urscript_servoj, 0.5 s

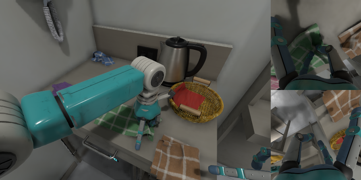R joints 82 40 -131 133 -160 63 -47, 288 -207 238, 34 4 -94, 94 9 34, 18, tips 0 -15 123, 96 0 109, 0 16 123, -96 0 109. L joints 30 -6 -30 62 13 -87 119, 423 35 142, 0 -6 -100, -15 -99 6, 4, tips 0 8 123, 96 0 108, 0 -10 122, -94 0 111. Torso joints 561. Base. Head 13 41. Camera 158 18 533, 73 16 -66, 22 -98 0
servoj([1.4242, 0.7035, -2.2870, 2.3236, -2.7867, 1.1076, -0.8267]) # right
rq_move(219) # right
set_thumb([0.000, -0.015, 0.123]) # right
set_index([0.096, 0.000, 0.109]) # right
set_middle([0.000, 0.016, 0.123]) # right
set_ring([-0.096, 0.000, 0.109]) # right
servoj([0.5229, -0.1068, -0.5225, 1.0851, 0.2337, -1.5106, 2.0744]) # left
rq_move(246) # left
set_thumb([0.000, 0.008, 0.123]) # left
set_index([0.096, 0.000, 0.108]) # left
set_middle([0.000, -0.010, 0.122]) # left
set_ring([-0.094, 0.000, 0.111]) # left
set_torso([0.561])
set_base([0.000, 0.000, 0.0000])
set_head([0.2185, 0.7212])

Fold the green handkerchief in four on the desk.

servoj([1.4254, 0.7043, -2.2869, 2.3227, -2.7853, 1.1051, -0.8277]) # right
rq_move(218) # right
set_index([0.096, 0.000, 0.108]) # right
servoj([0.5248, -0.1065, -0.5207, 1.0701, 0.2346, -1.5015, 2.0714]) # left
rq_move(255) # left
set_thumb([0.000, -0.001, 0.120]) # left
set_index([0.094, 0.000, 0.110]) # left
set_middle([0.000, -0.002, 0.119]) # left
set_ring([-0.094, 0.000, 0.110]) # left
set_base([0.000, 0.000, 0.0001])
set_head([0.2207, 0.7221])
